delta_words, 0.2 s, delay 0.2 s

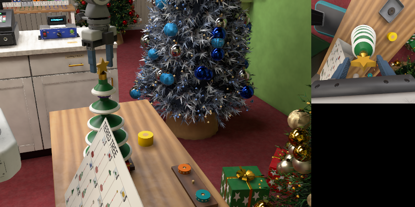R -172 316 987, 0 100 0, 56 0 83, 66. Camera 1429, 0 41 91, 100 0 0

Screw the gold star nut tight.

R right 0 ccw 47 close 20
